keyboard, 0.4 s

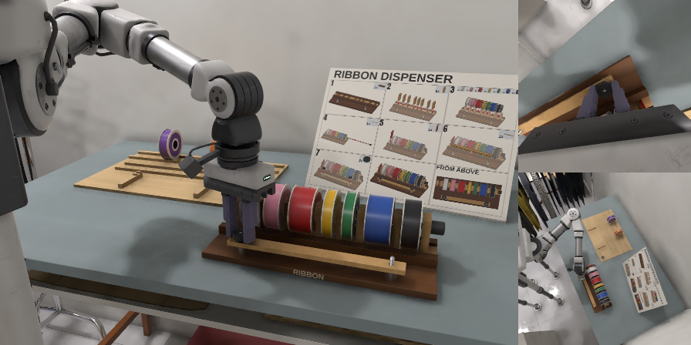R -36 331 644, 0 100 0, -79 0 62, 26. Base. Camera 383, -1 33 94, 100 2 0

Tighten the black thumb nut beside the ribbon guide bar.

> e16 x6
